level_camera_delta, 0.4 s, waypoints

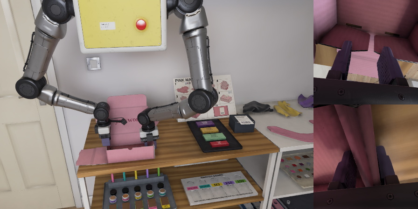R -53 645 1025, 7 100 1, 99 -7 13, 34. L -280 595 1010, -1 100 9, 13 9 -99, 43. Base. Camera 677, -1 37 93, 100 3 0

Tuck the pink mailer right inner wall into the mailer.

R508502500500500499466 L499502499500500500501 B500500500
